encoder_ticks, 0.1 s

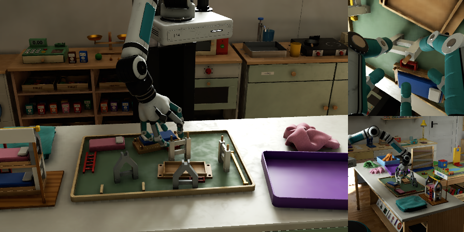R joints 36 60 74 25 63 97, 585 -270 106, 3 44 -90, -84 -47 -26, 71, tips 0 -43 147, 41 -14 147, 26 35 146, -25 35 147, -41 -14 146. Torso joints 697. Base. Camera 1607 -716 703, -82 37 -43, 41 91 0
2462,2731,2893,2330,2764,3147,71,0,-43,147,41,-14,147,26,35,146,-25,35,147,-41,-14,146,697,0,0,2048

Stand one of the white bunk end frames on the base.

2449,2749,2902,2334,2731,3146,53,0,-33,147,31,-11,147,20,27,147,-19,27,147,-31,-11,146,697,0,0,2048
